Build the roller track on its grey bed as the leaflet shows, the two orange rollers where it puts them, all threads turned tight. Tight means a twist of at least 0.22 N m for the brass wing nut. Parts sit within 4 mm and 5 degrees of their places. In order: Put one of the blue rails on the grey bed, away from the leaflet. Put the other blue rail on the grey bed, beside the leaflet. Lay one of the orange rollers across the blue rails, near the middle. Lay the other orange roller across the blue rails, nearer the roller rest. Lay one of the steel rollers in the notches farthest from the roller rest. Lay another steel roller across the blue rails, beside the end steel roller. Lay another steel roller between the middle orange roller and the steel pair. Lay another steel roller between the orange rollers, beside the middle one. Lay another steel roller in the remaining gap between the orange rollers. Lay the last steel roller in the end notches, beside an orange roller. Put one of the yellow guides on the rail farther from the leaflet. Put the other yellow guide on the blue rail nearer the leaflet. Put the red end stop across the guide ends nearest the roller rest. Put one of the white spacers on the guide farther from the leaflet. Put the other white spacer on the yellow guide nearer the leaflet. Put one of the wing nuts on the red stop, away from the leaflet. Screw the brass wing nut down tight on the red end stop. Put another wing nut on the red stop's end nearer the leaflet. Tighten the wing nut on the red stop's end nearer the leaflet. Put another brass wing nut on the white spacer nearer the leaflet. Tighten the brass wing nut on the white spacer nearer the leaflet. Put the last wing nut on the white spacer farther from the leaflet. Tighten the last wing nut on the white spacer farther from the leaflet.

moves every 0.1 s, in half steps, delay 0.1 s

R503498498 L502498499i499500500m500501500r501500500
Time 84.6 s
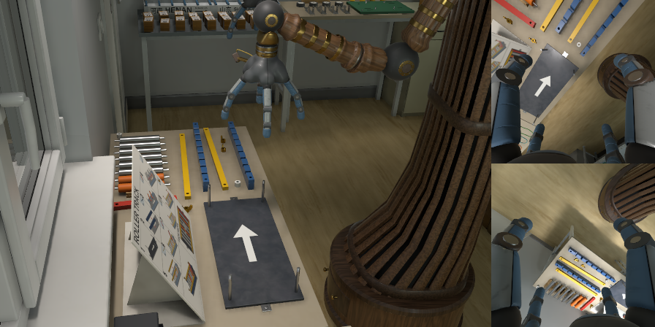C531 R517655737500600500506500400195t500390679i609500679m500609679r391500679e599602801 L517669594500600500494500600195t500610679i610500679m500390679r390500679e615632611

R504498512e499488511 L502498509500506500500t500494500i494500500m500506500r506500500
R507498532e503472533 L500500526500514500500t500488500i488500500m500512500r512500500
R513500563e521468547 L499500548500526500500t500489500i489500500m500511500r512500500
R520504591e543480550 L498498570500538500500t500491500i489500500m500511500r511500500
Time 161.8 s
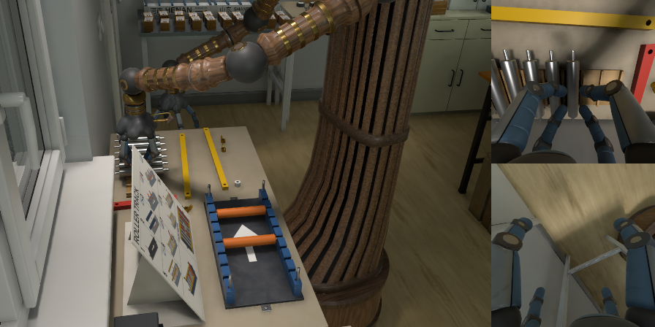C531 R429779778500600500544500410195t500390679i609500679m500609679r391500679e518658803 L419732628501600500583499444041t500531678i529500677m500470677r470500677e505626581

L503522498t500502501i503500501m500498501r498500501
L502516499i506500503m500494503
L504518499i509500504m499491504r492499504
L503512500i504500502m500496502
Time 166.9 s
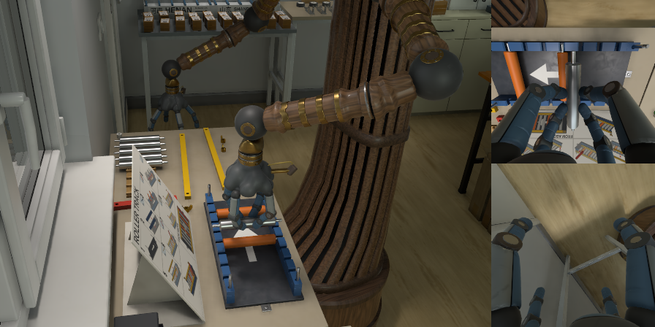C531 R429778778500600500544500410195t500390679i609500679m500609679r391500679e517659803 L508714524500600500582500443033t500528677i526498677m502475677r475502677e604604512

L530538414e511514504
L519540427e501518504
L511536446e494522505
L509530465e490516503
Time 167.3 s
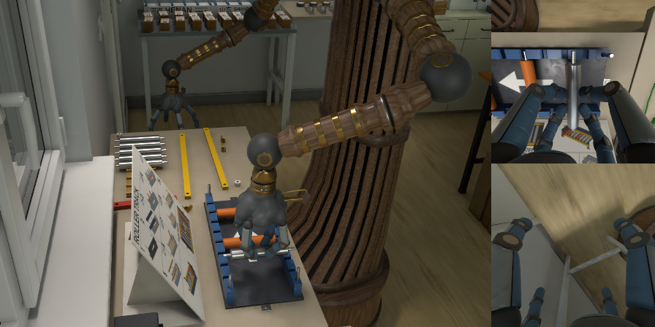C531 R429778778500600500544500410195t500390679i609500679m500609679r391500679e517659803 L515722506500600501582500443033t500528677i526498677m502475677r475502677e608606513

L504524479e490514503
L503514490
L502506499
hold
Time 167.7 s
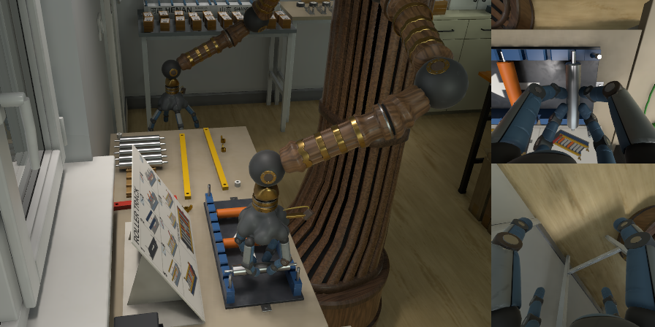C531 R429778778500600500544500410195t500390679i609500679m500609679r391500679e517659803 L516728500500600500582500443033t500528677i526498677m502475677r475502677e607609513

hold
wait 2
Lt501491495m488511494
hold
L501498504
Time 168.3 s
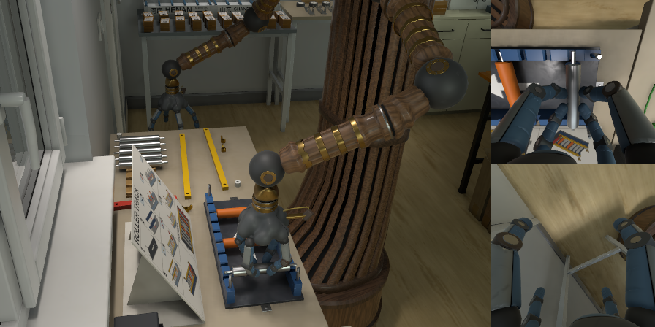C531 R429778778500600500544500410195t500390679i609500679m500609679r391500679e517659803 L516728500500600500582500443033t500527677i525498677m502474677r475502677e607609513

hold
hold
hold
L501508502t501491496
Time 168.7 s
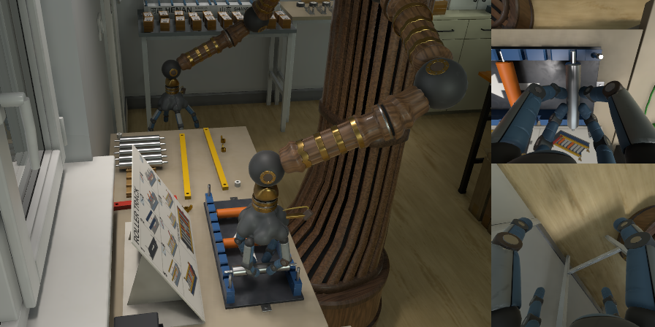C531 R429778778500600500544500410195t500390679i609500679m500609679r391500679e517659803 L516728500500600500582500443033t500527677i525498677m502474677r475502677e607609513

L502518503
L501520504
L500518503t501491496
L501518502t501491496
